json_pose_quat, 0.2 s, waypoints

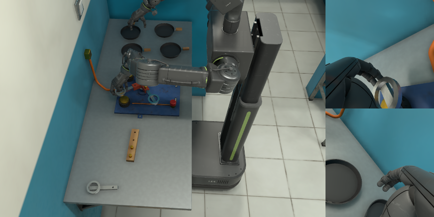R 502 -394 117, 0 0 -100, 97 26 0, 68, tips 13 -1 105, 20 80 105, 5 80 105, -8 34 55, -18 33 50. L 547 58 77, -9 11 -99, -85 -53 2, 50, tips 12 -8 104, 20 -71 105, 5 -70 105, -9 -36 47, -18 -35 42. Base. Camera 278 1040 1279, 3 -59 -81, -100 -6 0
{"right": {"position": [0.502, -0.394, 0.117], "rotation": [0.001, 0.610, 0.792, 0.002], "gripper": 0.068, "thumb": [0.013, -0.001, 0.105], "index": [0.020, 0.080, 0.105], "middle": [0.005, 0.080, 0.105], "ring": [-0.008, 0.034, 0.055], "little": [-0.018, 0.033, 0.050]}, "left": {"position": [0.547, 0.058, 0.077], "rotation": [0.026, -0.872, 0.484, 0.067], "gripper": 0.050, "thumb": [0.012, -0.008, 0.104], "index": [0.020, -0.071, 0.105], "middle": [0.005, -0.070, 0.105], "ring": [-0.009, -0.036, 0.047], "little": [-0.018, -0.035, 0.042]}, "base": [0.000, 0.000, 0.000]}

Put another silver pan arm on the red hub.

{"right": {"position": [0.502, -0.395, 0.117], "thumb": [0.013, -0.001, 0.104], "middle": [0.005, 0.079, 0.105], "little": [-0.017, 0.033, 0.051]}, "left": {"position": [0.534, 0.074, 0.078], "rotation": [0.022, -0.911, 0.406, 0.076], "gripper": 0.035, "thumb": [0.013, -0.036, 0.099], "index": [0.018, -0.054, 0.103], "middle": [0.005, -0.057, 0.102]}}
